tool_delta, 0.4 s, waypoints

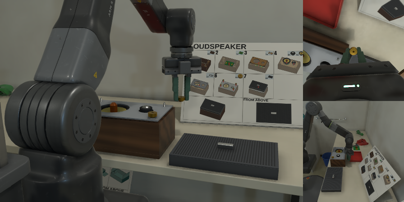R 87 255 999, 0 100 -1, 99 0 17, 22. Base. Camera 381, 0 26 97, 100 1 0

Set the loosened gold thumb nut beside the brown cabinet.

R507512559500501539478 B500500500
